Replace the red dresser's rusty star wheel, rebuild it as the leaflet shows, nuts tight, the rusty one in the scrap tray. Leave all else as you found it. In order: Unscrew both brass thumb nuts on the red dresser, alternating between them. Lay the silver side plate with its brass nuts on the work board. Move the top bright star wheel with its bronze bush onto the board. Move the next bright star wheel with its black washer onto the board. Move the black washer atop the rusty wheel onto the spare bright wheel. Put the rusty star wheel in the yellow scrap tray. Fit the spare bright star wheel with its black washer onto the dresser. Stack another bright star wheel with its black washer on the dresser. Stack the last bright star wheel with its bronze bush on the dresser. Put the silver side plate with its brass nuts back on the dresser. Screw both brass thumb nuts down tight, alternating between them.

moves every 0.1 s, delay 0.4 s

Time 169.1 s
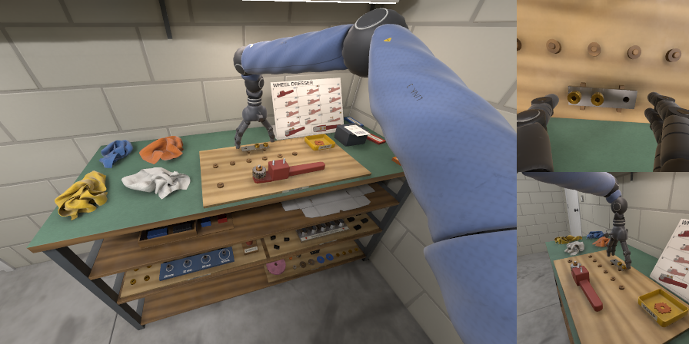C538 R493620460500600500404500472152t500412677i515587678m485587678e558514371

R499508499
R500511499
R500511499
R500509499
R499506499
hold
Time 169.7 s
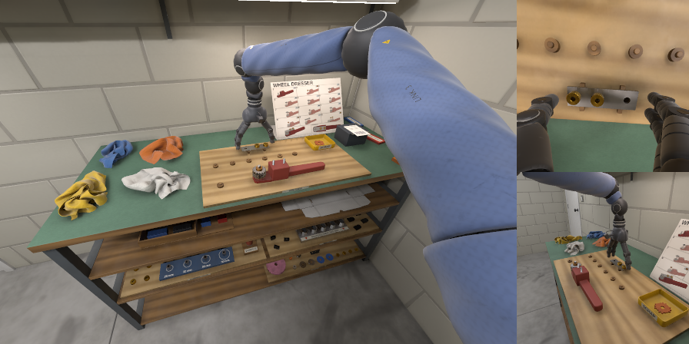C538 R493622460500600500404500472152t500412677i515587678m485587678e558516372

hold
Rt500504500i500496500m500496500
Rt500505500i500495500
Rm500496500
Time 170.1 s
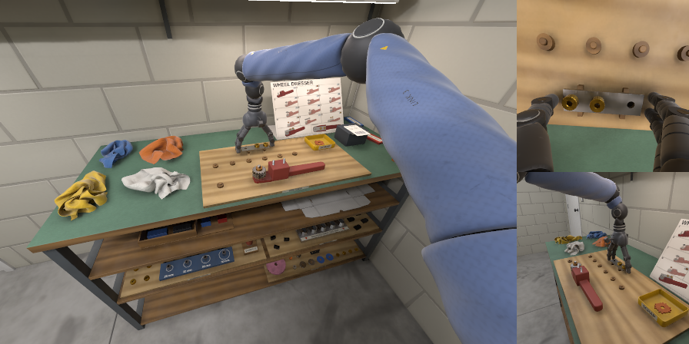C538 R493626460500600500404500472152t500412677i515587678m485587678e558518372

Rt500503500i500496500m500496500
Ri500496500m500496500
Rt500502500i500496500m500496500
Rt500503500i500496500m500496500
Ri500496500m500496500
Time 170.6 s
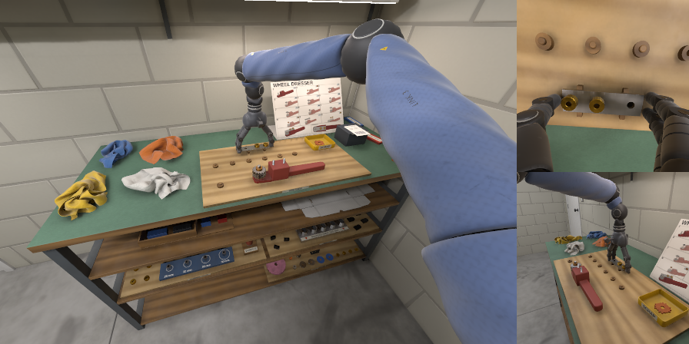C538 R493627460500600500404500472140t500418677i515580678m485580679e558518372

Rt500503500i500501500m500501500
Ri500498501m500498501
Rt500511503i500491502m500492502
Rt500519503i500484502m500484502
Rt500521503i500483502m500484502
Rt500521502i500483502m500483502
Rt500522502i500483502
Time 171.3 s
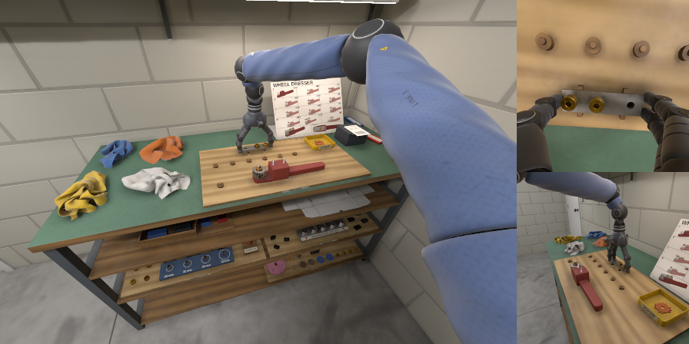C538 R493627460500600500404500472134t500421677i515577678m485577679e558518372

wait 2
R500494497
R501489495
R502483490
R504479483e511486495
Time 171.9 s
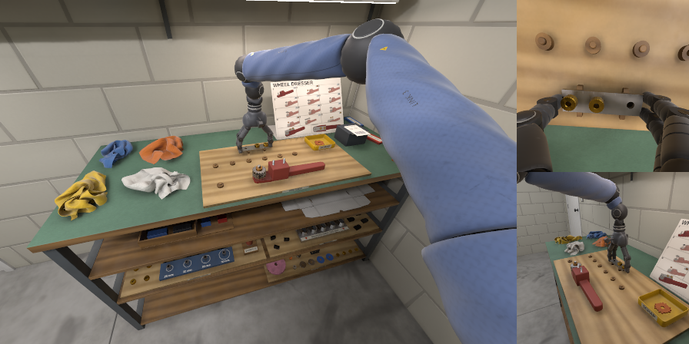C538 R493627460500600500404500472130t500422677i515575679m485575679e558518372

R506476475e516475490
R508476468e521472487
R511476461e529476486
R513477456e534481486
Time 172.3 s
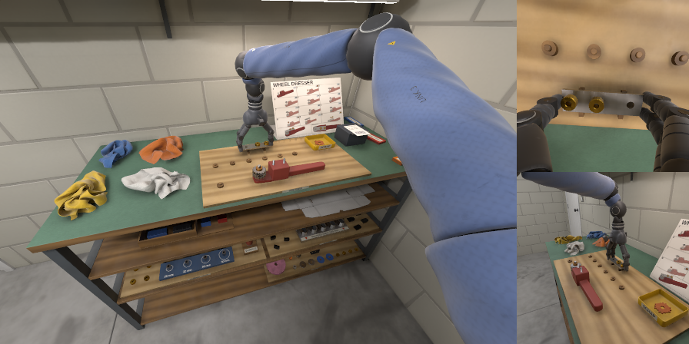C538 R494622457500600500404500472130t500422677i515575679m485575679e561516371

R513477456e534484487
R511478458e530485487
R510482460e522478483
R510485463e518479483
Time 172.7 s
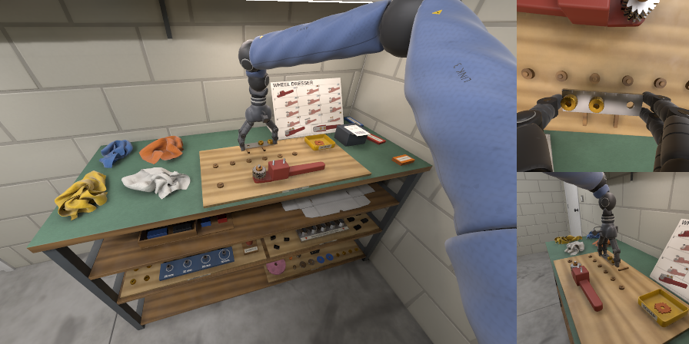C538 R499612441500600501404500472130t500422677i515575679m485575679e577502364

R509489467e517487487
R507494472e517495492
R506498477
R504499482
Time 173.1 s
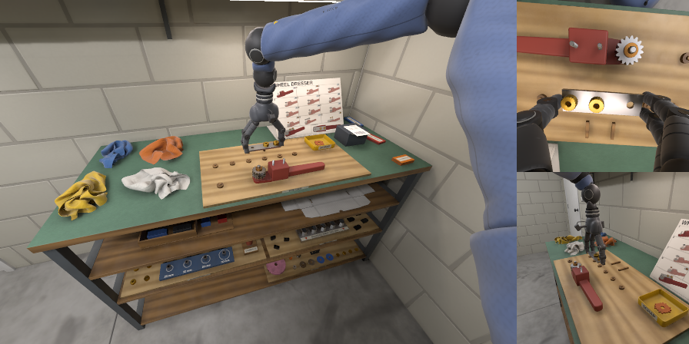C538 R504605425500600501404500472130t500422677i515575679m485575679e588492356

R502501487
R501503492
R501504496
R500503498
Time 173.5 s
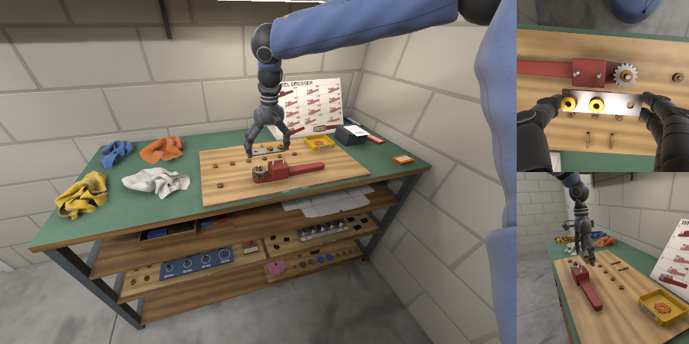C538 R507604416500600501404500472130t500422677i515575679m485575679e594491354

hold
R499499499
hold
R499499499
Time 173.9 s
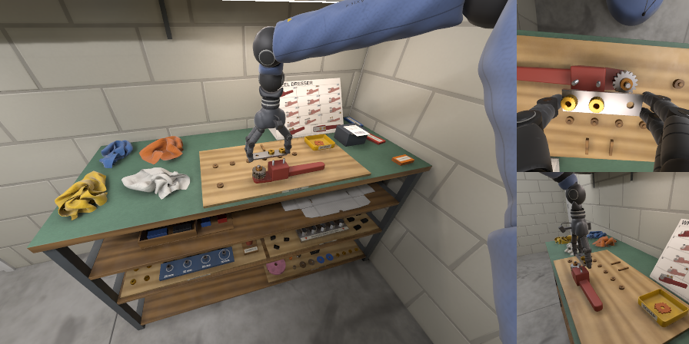C538 R507606413500600500404500472130t500422677i515575679m485575679e597492353

hold
hold
hold
R500498497
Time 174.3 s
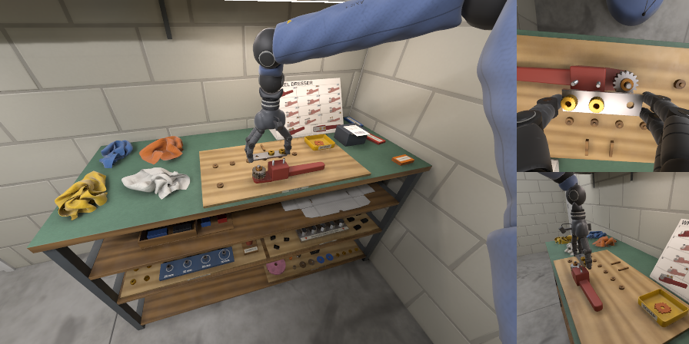C538 R507607413500600500404500472130t500422677i515575679m485575679e597492354

R500498495
R500498494
R500497494
R501497493
R501498493
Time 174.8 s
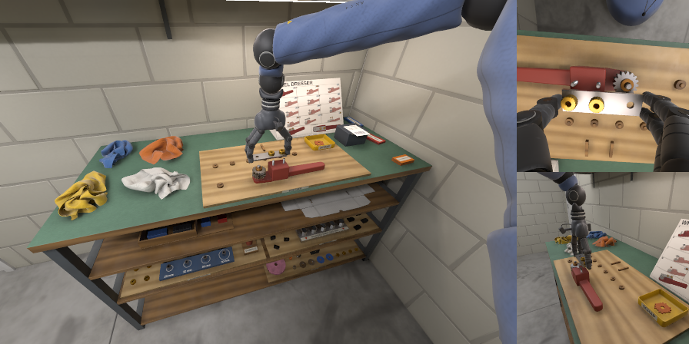C538 R508607412500600500404500472130t500422677i515575679m485575679e597492353

R501498493
R500498494500499499500
R500497494
R500497494
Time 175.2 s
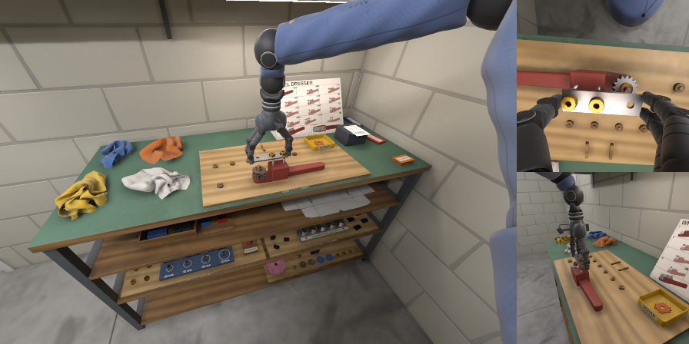C538 R508607410500600500404500472130t500422677i515575679m485575679e598492353

R501498493e504500498
R501498493e504500498
R500498495500500500500e503501500
R499500498e501502501
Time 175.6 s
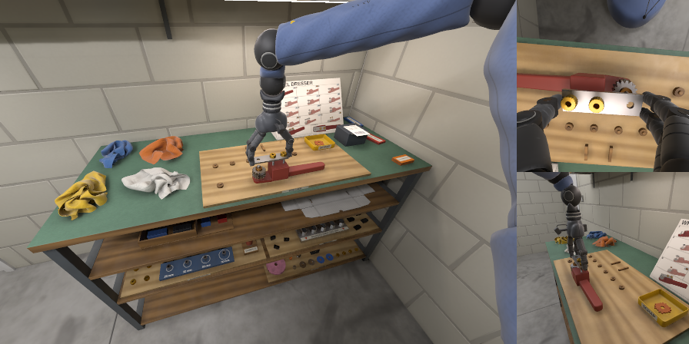C538 R509607408500600500404500471130t500422677i515575679m485575679e599492352

R499501499
R499501499
hold
R500500499
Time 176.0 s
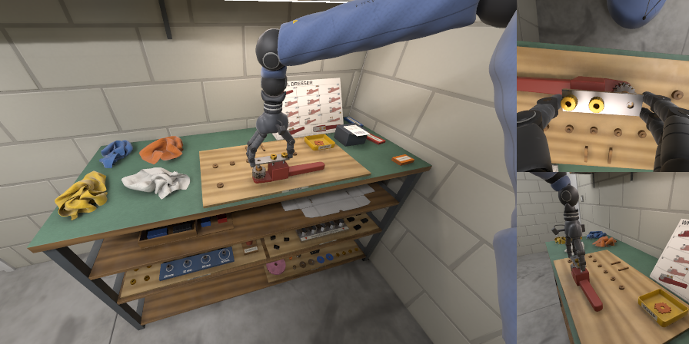C538 R509608406500600500404500471130t500422677i515575679m485575679e600492352

hold
R499500499
R499500499
R499501498
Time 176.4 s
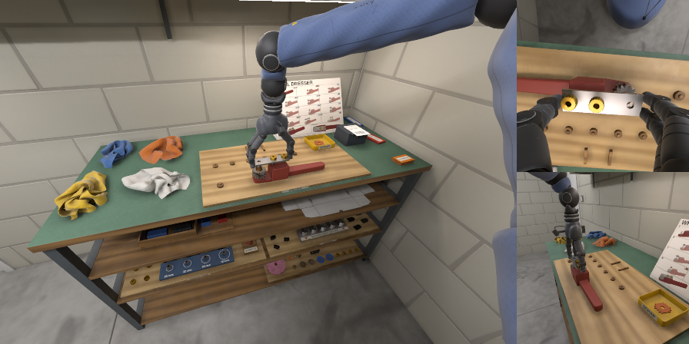C538 R509608406500600500404500471130t500422677i515575679m485575679e600492352

R499501498
R499501499
R499501499
R499501499
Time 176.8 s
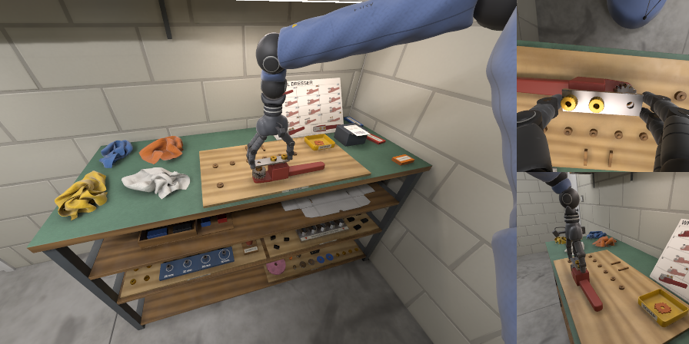C538 R509610406500600500404500471130t500422677i515575679m485575679e600493352

R499501499
R499502499
R499503499
R499503499
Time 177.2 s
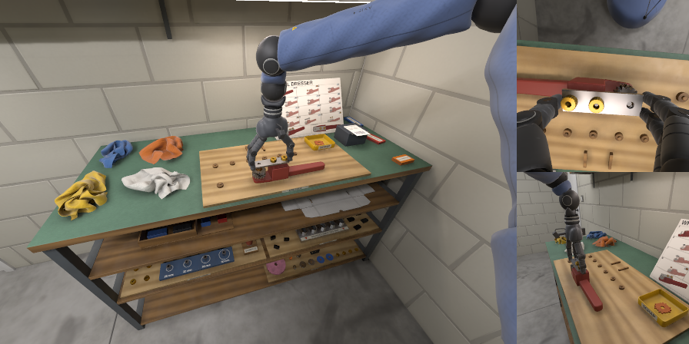C538 R509611406500600500404500471130t500422677i515575679m485575679e600493353

R500501498
R500500498
R499499499
R499499499
